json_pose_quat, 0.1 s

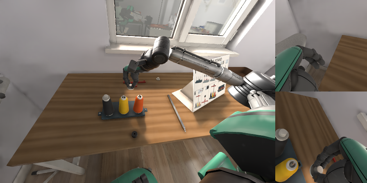R 475 -190 183, 1 0 -100, 94 35 1, 9, tips 16 33 124, 23 55 125, 7 59 126, -10 42 56, -22 42 51. L 522 224 257, 21 -43 -88, -91 -41 -1, 58, tips 15 -10 125, 24 -83 126, 6 -83 126, -10 -40 66, -22 -40 59. Base. Head -28 34. Camera 164 -41 474, 61 -38 -69, -45 -89 9
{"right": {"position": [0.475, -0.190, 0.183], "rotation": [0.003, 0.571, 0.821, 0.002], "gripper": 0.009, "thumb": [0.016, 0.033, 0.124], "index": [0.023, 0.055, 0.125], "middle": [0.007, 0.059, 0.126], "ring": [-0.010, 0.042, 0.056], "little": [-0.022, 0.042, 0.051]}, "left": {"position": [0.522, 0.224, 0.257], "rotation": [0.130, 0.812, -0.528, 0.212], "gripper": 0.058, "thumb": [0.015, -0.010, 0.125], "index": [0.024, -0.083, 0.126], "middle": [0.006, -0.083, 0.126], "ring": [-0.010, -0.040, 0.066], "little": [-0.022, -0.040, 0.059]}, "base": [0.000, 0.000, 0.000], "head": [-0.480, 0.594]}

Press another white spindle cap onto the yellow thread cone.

{"right": {"position": [0.469, -0.175, 0.179], "rotation": [0.002, 0.560, 0.829, 0.006], "gripper": 0.000, "thumb": [0.016, 0.041, 0.121], "index": [0.023, 0.053, 0.124], "middle": [0.006, 0.052, 0.123]}, "left": {"thumb": [0.015, -0.009, 0.125], "middle": [0.006, -0.082, 0.126], "little": [-0.021, -0.040, 0.059]}}
